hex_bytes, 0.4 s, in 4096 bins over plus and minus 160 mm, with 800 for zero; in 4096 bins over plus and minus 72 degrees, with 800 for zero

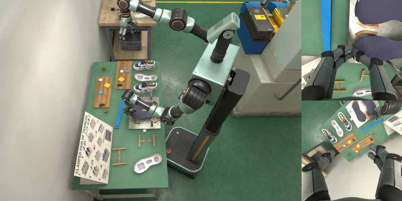R -130 856 1047, 1 100 0, -52 0 -86, 83, tips 0 -51 145, 12 49 147, -12 49 147. L -135 1369 771, 0 100 0, 100 0 4, 0, tips 0 7 144, 12 -5 145, -12 -4 146. Base. Camera 2323, 2 84 54, 100 -2 0

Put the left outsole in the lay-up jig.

8067F07FD8008008005688008008008008008008008008008218369097F57FD8D8FF8800800800800800800800800800800800800
